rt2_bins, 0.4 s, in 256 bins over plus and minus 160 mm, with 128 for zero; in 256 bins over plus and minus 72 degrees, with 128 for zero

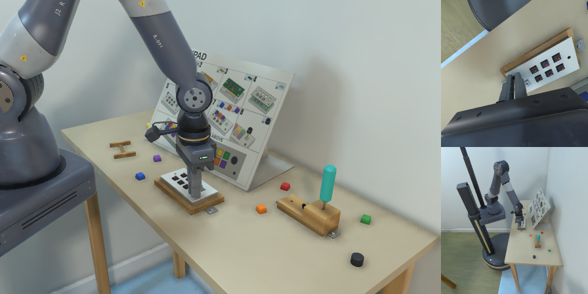R 261 -282 844, 0 1 -100, 64 77 0, 6. Camera -389 -670 1308, 81 40 -43, 45 -89 1

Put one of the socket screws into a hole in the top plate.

0 128 128 128 128 128 127 206
